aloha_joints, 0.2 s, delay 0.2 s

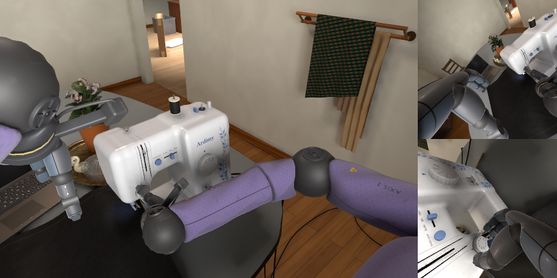R joints 100 3 -97 79 32 -89 -111, 695 -26 162, 100 -1 -1, -1 -41 -91, 47, tips 17 9 106, 26 72 107, 7 72 107. L joints 131 33 -78 96 83 -98 62, 560 146 384, 0 0 -100, -100 0 0, 83, tips 17 11 104, 26 -92 107, 7 -92 107. Torso joints 204. Camera 204 178 643, 66 -52 -54, -64 -77 -3
[2.283, 0.575, -1.361, 1.674, 1.447, -1.706, 1.077, 1.00, 0.017, 0.011, 0.104, 0.026, -0.092, 0.107, 0.007, -0.092, 0.107, 1.751, 0.048, -1.686, 1.372, 0.565, -1.555, -1.946, 0.57, 0.017, 0.009, 0.106, 0.026, 0.072, 0.107, 0.007, 0.072, 0.107, 0.204]

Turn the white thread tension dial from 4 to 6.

[2.284, 0.575, -1.360, 1.674, 1.446, -1.706, 1.077, 1.00, 0.017, 0.011, 0.104, 0.026, -0.092, 0.107, 0.007, -0.092, 0.107, 1.760, 0.101, -1.674, 1.677, 0.571, -1.777, -1.821, 1.00, 0.017, -0.011, 0.104, 0.026, 0.091, 0.106, 0.007, 0.092, 0.107, 0.204]
